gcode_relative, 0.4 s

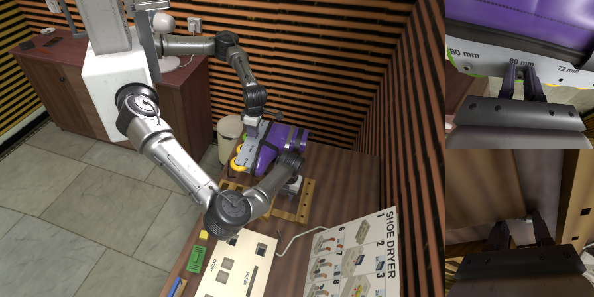R 486 -363 13, 0 0 -100, 79 -62 0, 43. L 439 -111 119, 1 0 -100, -58 -82 0, 19. Base. Camera 150 -894 878, 14 68 -72, 97 -23 -3

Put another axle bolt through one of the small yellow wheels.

T1 G91 G1 X-0.1 Y-0.1 Z10.3 A0.0 B0.0 C0.0 S32.8
T2 G91 G1 X-0.2 Y10.9 Z-2.2
